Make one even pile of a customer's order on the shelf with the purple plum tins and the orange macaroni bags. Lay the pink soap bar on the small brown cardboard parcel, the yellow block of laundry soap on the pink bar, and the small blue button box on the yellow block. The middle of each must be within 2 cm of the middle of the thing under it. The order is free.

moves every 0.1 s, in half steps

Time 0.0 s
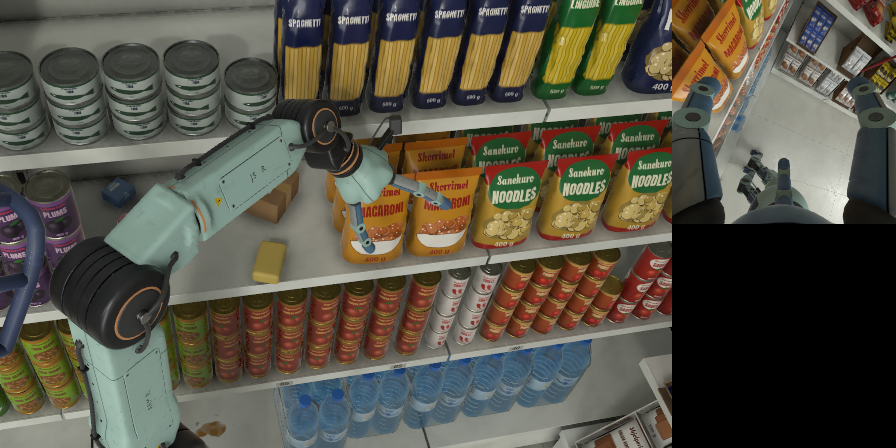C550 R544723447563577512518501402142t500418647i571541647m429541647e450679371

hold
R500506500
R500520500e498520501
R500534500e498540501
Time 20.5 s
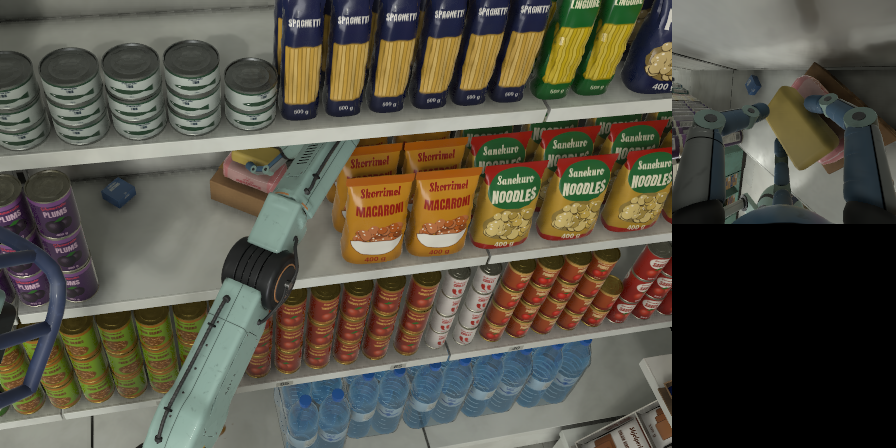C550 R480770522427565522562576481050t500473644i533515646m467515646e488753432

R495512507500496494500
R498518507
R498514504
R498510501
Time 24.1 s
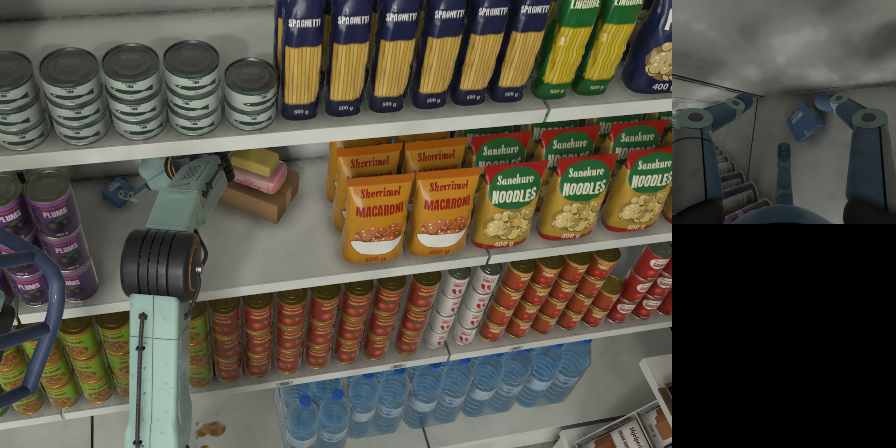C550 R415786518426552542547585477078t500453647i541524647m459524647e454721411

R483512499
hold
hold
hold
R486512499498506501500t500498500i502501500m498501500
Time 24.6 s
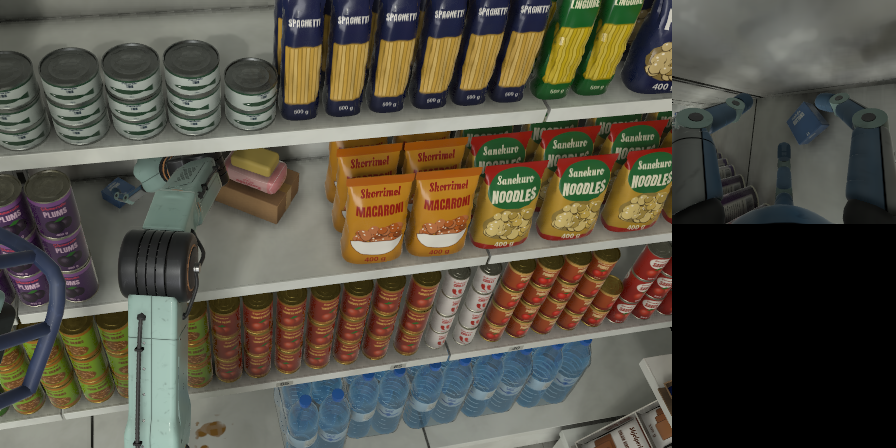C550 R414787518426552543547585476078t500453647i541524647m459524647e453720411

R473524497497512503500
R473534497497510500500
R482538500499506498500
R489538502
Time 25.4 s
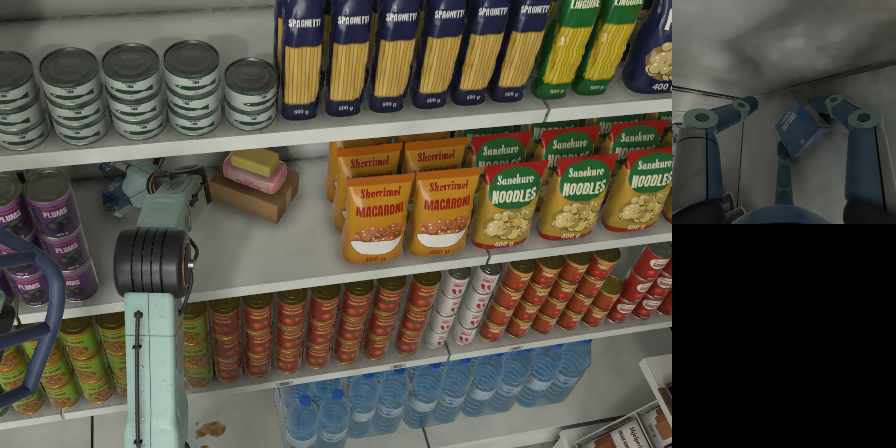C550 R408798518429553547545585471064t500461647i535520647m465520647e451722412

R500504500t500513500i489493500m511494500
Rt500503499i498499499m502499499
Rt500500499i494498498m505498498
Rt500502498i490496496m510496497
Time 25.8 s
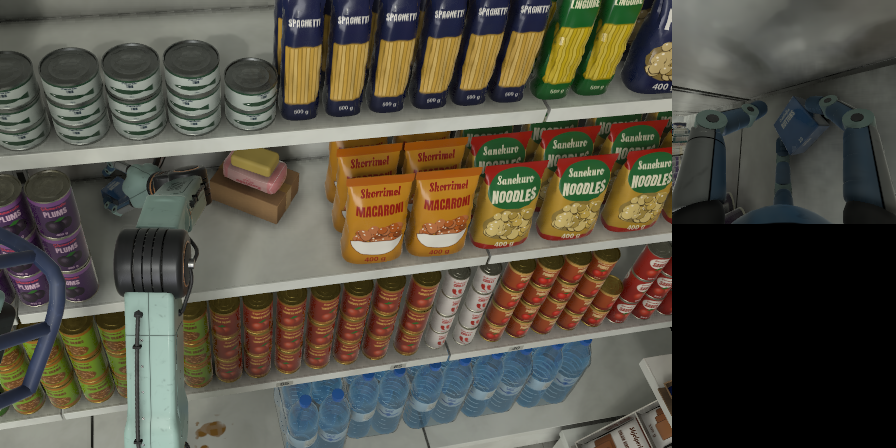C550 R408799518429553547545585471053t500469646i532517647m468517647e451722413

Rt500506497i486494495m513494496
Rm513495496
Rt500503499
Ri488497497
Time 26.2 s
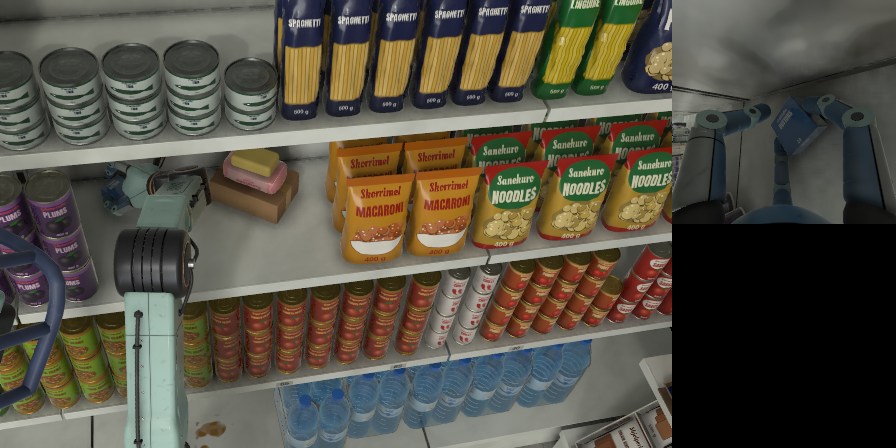C550 R408799518429553547545585471046t500475644i531514646m468514646e451722413

hold
hold
hold
R502486499
R506472498
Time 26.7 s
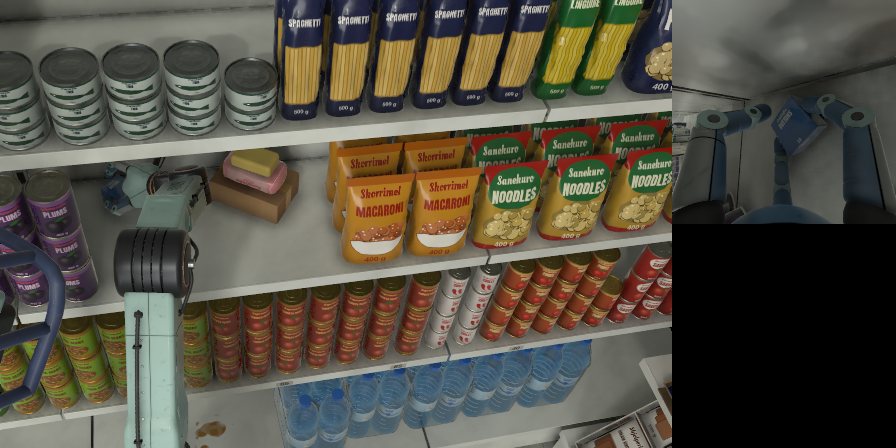C550 R408798518429553547545585471046t500475644i531513646m468514646e451722412

R516460500501500502500
R528454505501498502500
R549450514501496504500
R569446519502494506500
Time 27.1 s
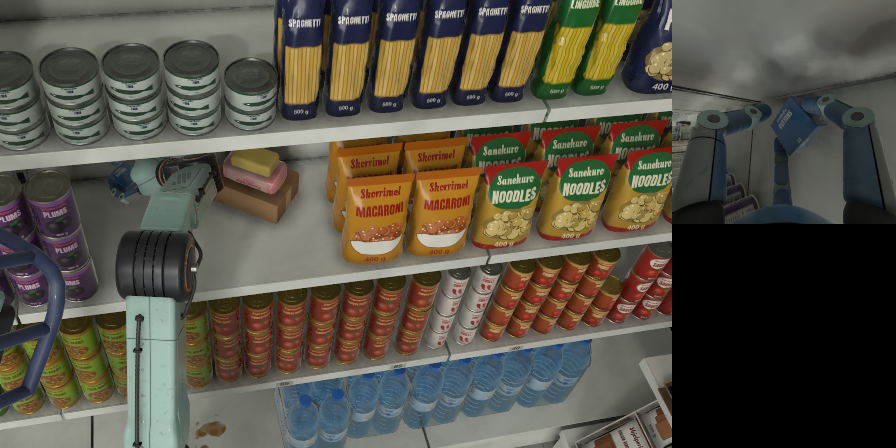C550 R415788519428551546544586473046t500475644i531513646m468514646e454720410

R584446520504492507500
R591448520504490507500
R592450521504492507500
R591452520505492506500
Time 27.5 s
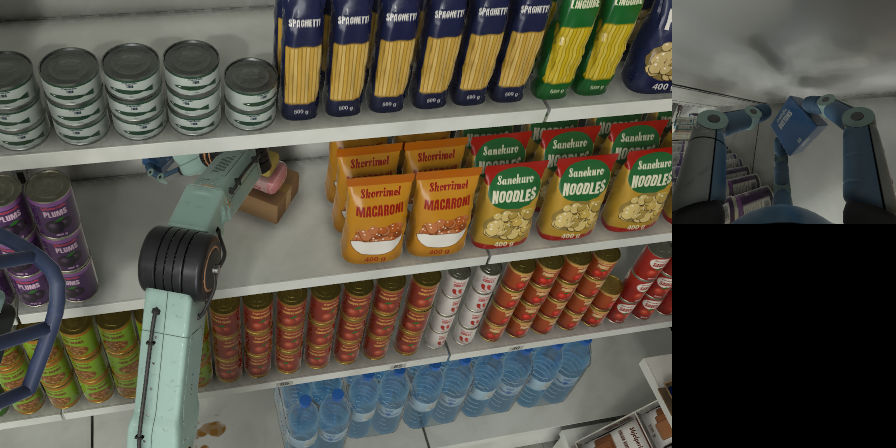C550 R434776523422546543541589478046t500475644i531513646m468514646e462724415

R592450518505492503500
R592450518504492502500
R594454514503492500500
R596460510500492497500
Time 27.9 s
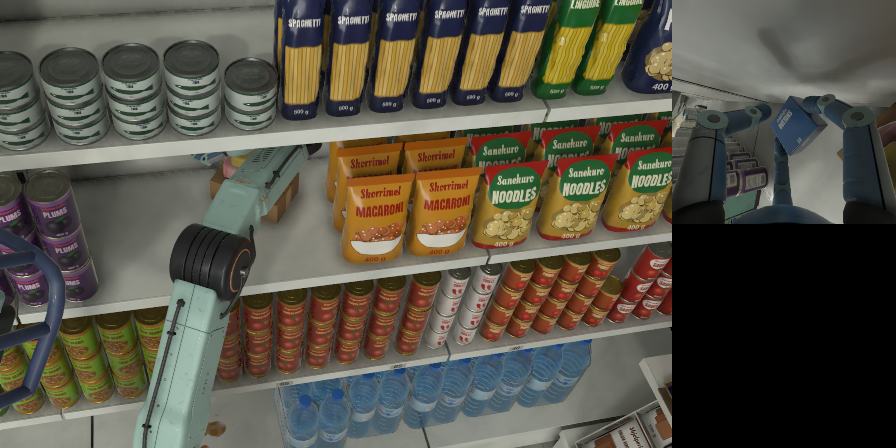C550 R455765526419545539541590483046t500475644i531513646m468514646e472732421

R588472501498494494500
R581484493495494494500
R560494490495496497500
R542502493496496498500
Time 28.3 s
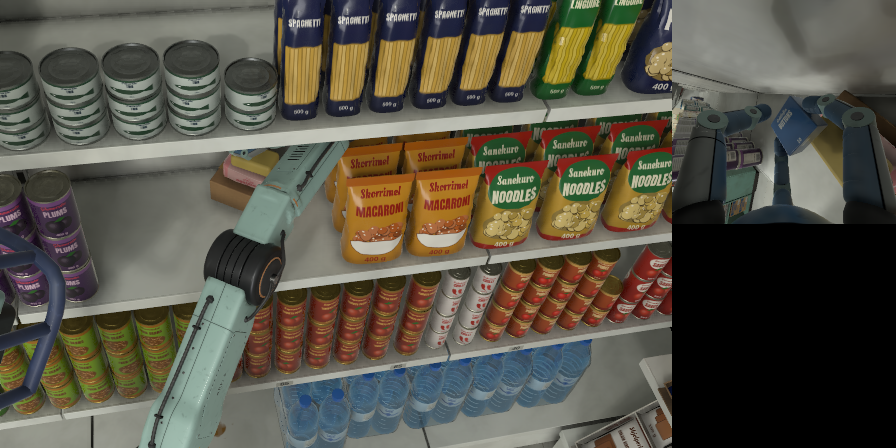C550 R473761525420549534546587482046t500475644i531513646m468514646e483742427

R520502496
hold
hold
hold
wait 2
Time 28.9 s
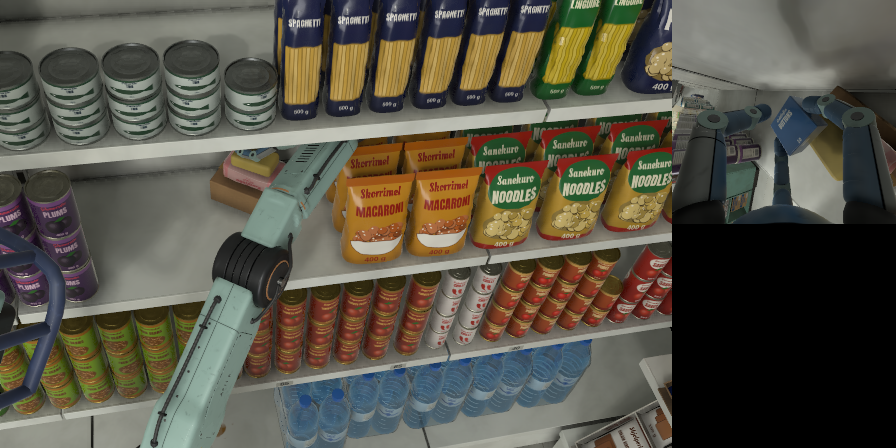C550 R475761525419549533546587482046t500475644i531513646m468514646e486745428

hold
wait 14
R513504497500500497500
R525510492499500496500
R529516491497500497500
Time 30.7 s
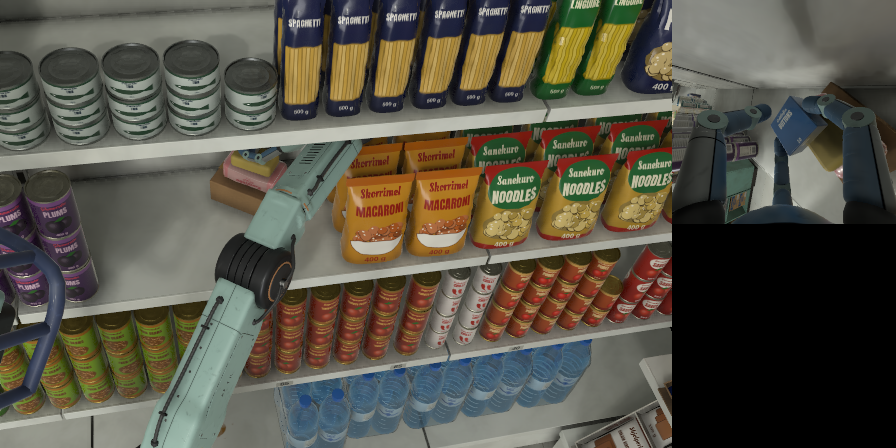C550 R479762523421551533548586481046t500475644i531513646m468514646e487745428

R523518493497500497500
R513518497
R502516499
R497516500
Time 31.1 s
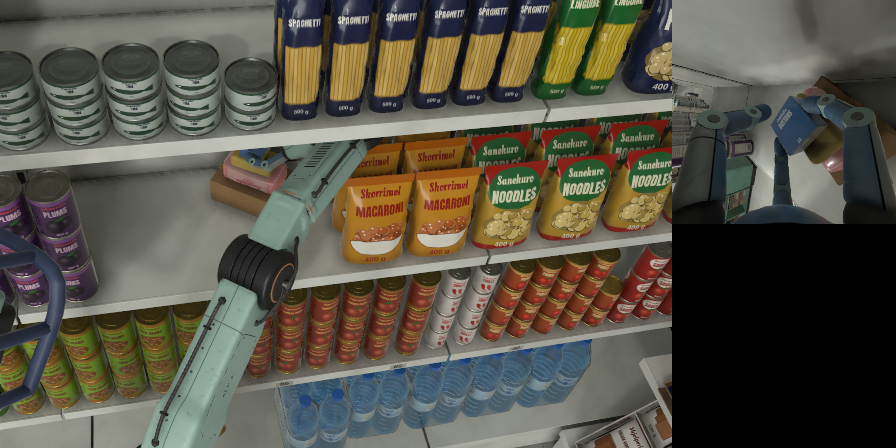C550 R481766523421552532549585481046t500475644i531513646m468514646e488746428

R498514501i488497497m512497497
Rt500495501i493500499m507500499
Rt500485503i503505501m497505501
R498500501t500480502i509509501m491509501
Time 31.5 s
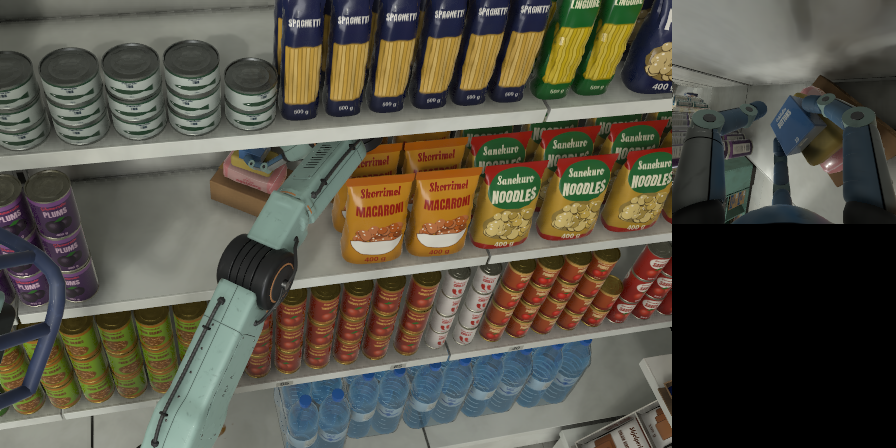C550 R481768523421552532549585481055t500466646i533514646m467514646e487745428

Rt500484502i510510501m490510501
R500498500t500491500i508508500m493508500
Ri503504500m498504500
R500498500
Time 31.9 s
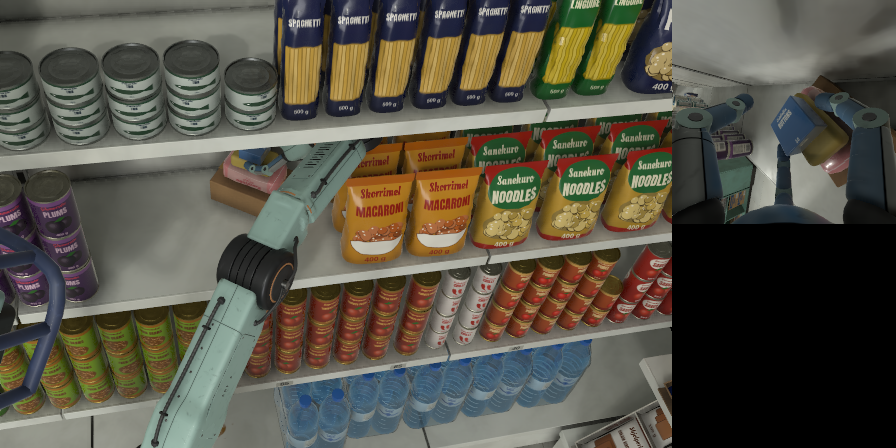C550 R481767523421552532549585481078t500453646i541523647m459523647e487745428

hold
hold
R515496495
R528492489
R533486480499500498500
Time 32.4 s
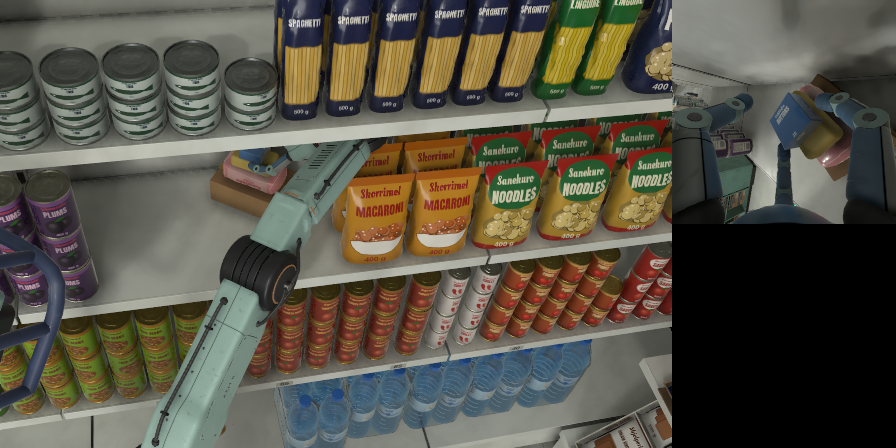C550 R484766522421552532549585481078t500453646i541523647m459523647e489746428

R526484469
R513486457497500500500
R498490446497498503500t500497500i502501500m498501500
R488494437498496504500
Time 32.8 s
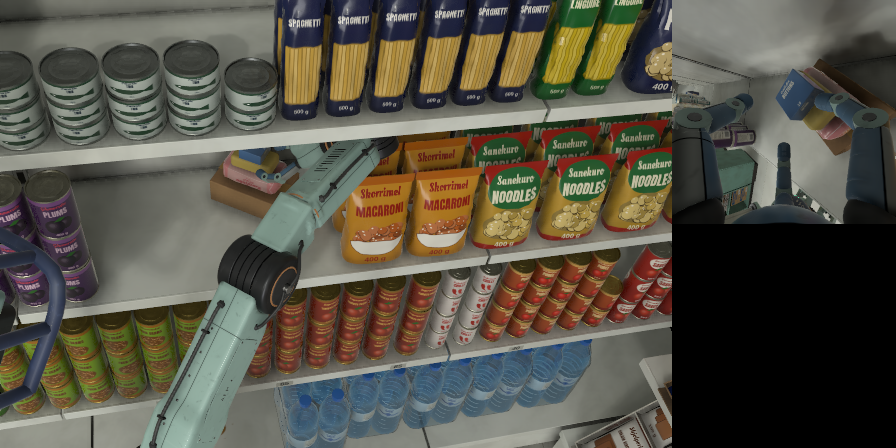C550 R487763513421552531548585479079t500453646i541523647m459524647e488738421

R478498429t500495500i504503500m496503500
R470502423500496500500
R465506419t500495500i505503500m495503500
R462510416
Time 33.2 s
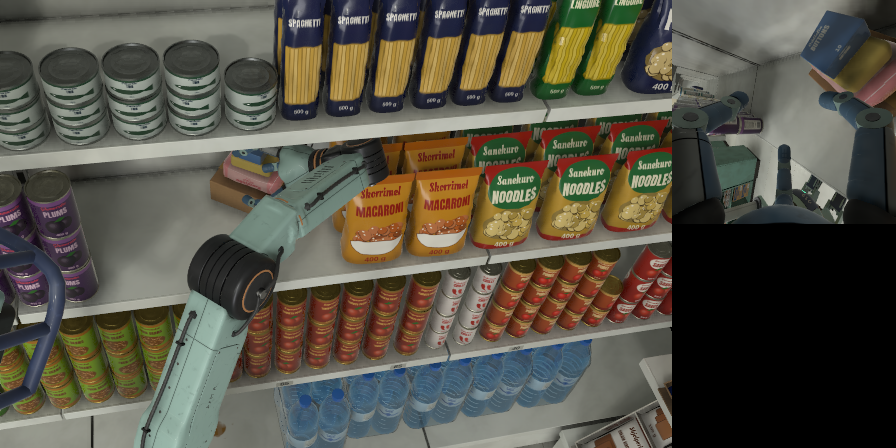C550 R481764496420551530547586481088t500448646i545526647m455526647e478723408

R461512418499500496500t500495500i505503500m495502500
R462514422t500496500m496502500
R467512434500500497500
R477510451
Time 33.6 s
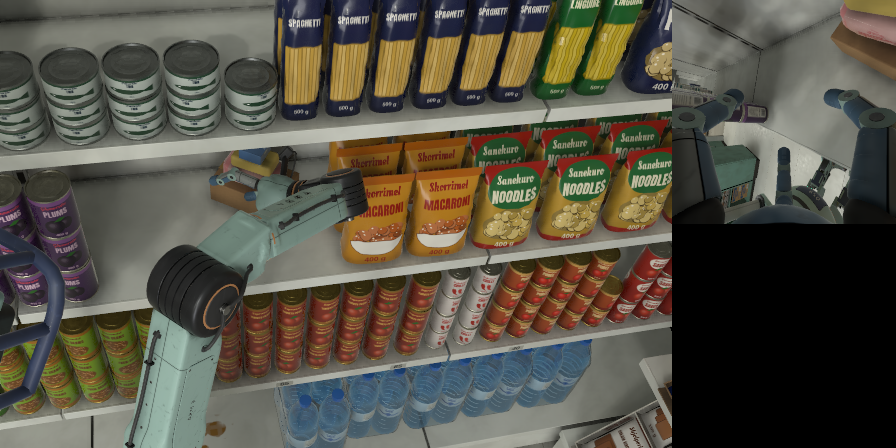C550 R472767479421552532549585481099t500443646i550529647m450529647e468713394

R483506467499500498500
R491504484
hold
R501500502500500500500
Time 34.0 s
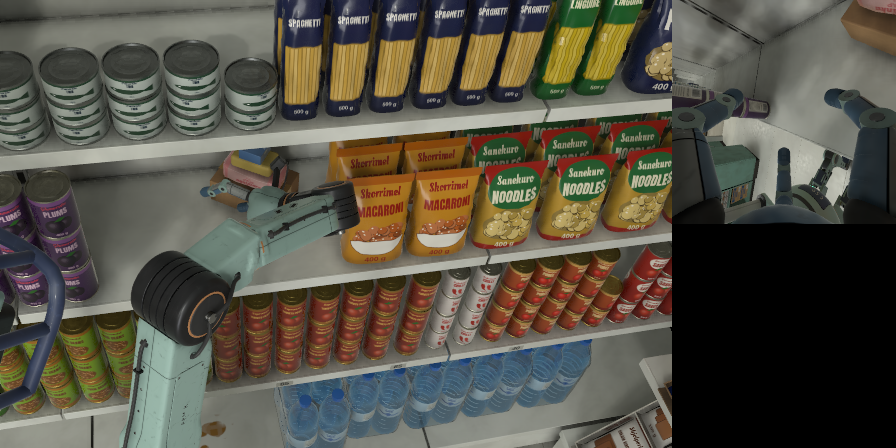C550 R470768475421553532549585481099t500442646i550529647m450529647e465711391

hold
R500500500
hold
hold
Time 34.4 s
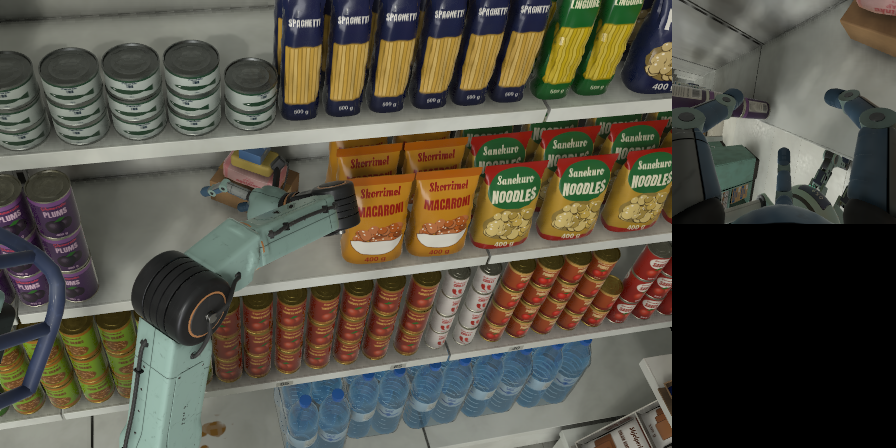C550 R470767475421553532549585481099t500442646i550529647m450529647e465711391

hold
hold
hold
hold
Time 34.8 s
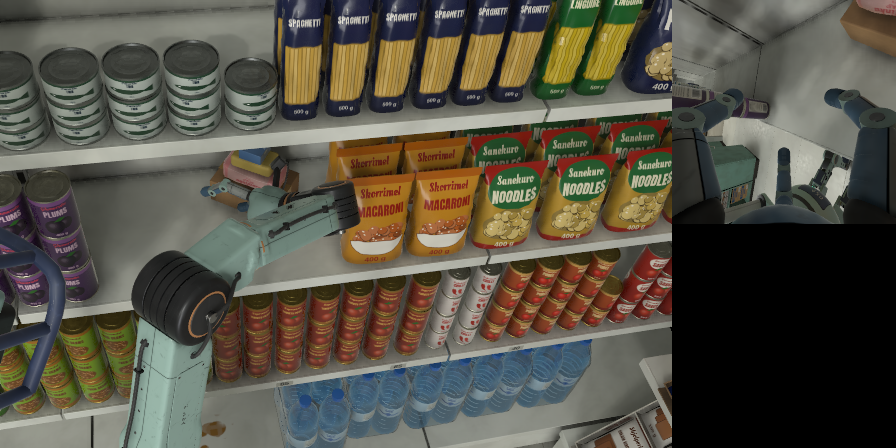C550 R470767475421553532549585481099t500442646i550529647m450529647e465711391

done
